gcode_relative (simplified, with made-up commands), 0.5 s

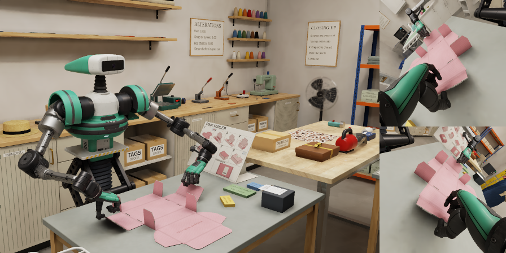R 450 -250 49, 1 9 -100, 0 100 9, 21, tips 17 21 105, 17 72 107, 7 43 74, -10 40 66, -21 39 59. L 452 225 49, 0 -9 -100, 0 100 -9, 19, tips 16 -24 104, 17 -72 108, 7 -44 74, -10 -40 66, -21 -39 60. Base. Camera 1655 -1031 726, -68 70 -21, 72 70 1

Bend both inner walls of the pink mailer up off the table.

T1 G91 G1 X-0.2 Y-26.7 Z-37.6 A3.5 B0.2 C-0.1 S21.2
T1 M100 (thumb) -0.5 -5.6 2.2
T2 G91 G1 X0.0 Y27.1 Z-37.3 A-3.5 B0.3 C0.0 S21.4
T2 M100 (thumb) -0.1 6.6 3.5
